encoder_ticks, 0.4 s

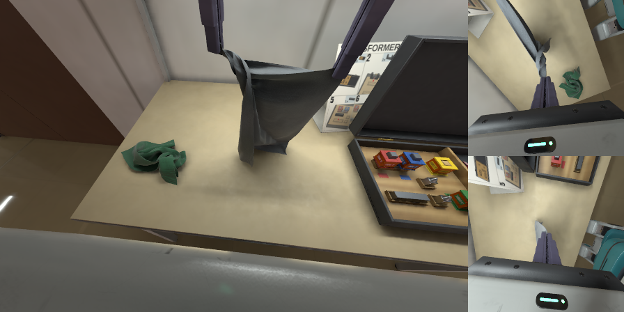R joints 129 29 -105 79 -59 102 -42, 479 -170 1116, 0 -1 -100, -100 0 0, 2. L joints 133 15 -106 70 126 -99 -60, 486 78 1149, 9 1 -100, -92 39 -8, 2. Torso joints 309. Base. Head 6 54. Camera 142 7 1267, 58 6 -81, 10 -100 0
3511,2382,858,2946,1380,3206,1575,2,3558,2215,846,2843,3476,926,1363,2,309,0,0,2048,2113,2667

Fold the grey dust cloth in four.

3513,2432,845,3068,1382,3156,1634,0,3553,2268,866,2992,3442,979,1327,0,310,0,0,2048,2113,2667
